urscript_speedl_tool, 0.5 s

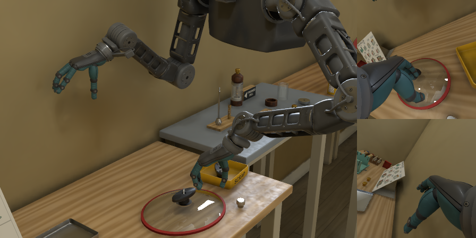R -310 477 1431, -30 94 -17, -81 -34 -48, 96, tips 15 -12 123, 21 106 124, 4 106 125, -13 107 122. L 95 730 1327, 0 100 0, 99 0 -14, 51, tips 15 -14 125, 21 -80 125, 4 -80 125, -13 -80 122. Base. Camera 1622, 0 37 93, 100 0 0

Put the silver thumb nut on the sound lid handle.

speedl(in_tool([0.000, 0.000, 0.000, 0.00, 0.00, 0.00]), a=5) # right
rq_move(0) # right
set_thumb([0.000, 0.000, 0.000]) # right
set_index([0.000, 0.000, 0.000]) # right
set_middle([0.000, 0.000, 0.000]) # right
set_ring([0.000, 0.000, 0.000]) # right
speedl(in_tool([0.037, 0.161, 0.050, 0.01, 0.01, -1.27]), a=5) # left
rq_move(119) # left
set_thumb([0.000, 0.000, 0.000]) # left
set_index([0.000, 0.000, 0.000]) # left
set_middle([0.000, 0.000, 0.000]) # left
set_ring([0.000, 0.000, 0.000]) # left
set_base([0.000, 0.000, 0.000])
